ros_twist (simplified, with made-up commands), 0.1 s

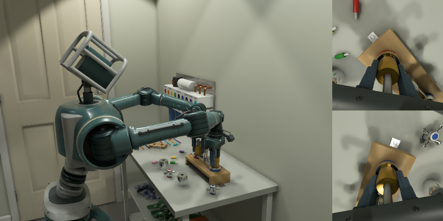R 554 -68 891, 0 0 -100, -83 -55 1, 36. L 552 91 890, -1 0 -100, 60 -80 0, 36. Base. Camera -79 -1156 1444, 34 91 -24, 93 -35 -3

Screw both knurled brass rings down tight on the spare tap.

right_twist: {linear: {x: 0.000, y: 0.000, z: 0.000}, angular: {x: 0.01, y: -0.02, z: -2.07}}
right_gripper: {position: 0.000}
left_twist: {linear: {x: 0.000, y: 0.000, z: 0.000}, angular: {x: 0.01, y: -0.02, z: -2.06}}
left_gripper: {position: 0.027}
cmd_vel: {linear: {x: 0.000, y: 0.000}, angular: {z: 0.00}}
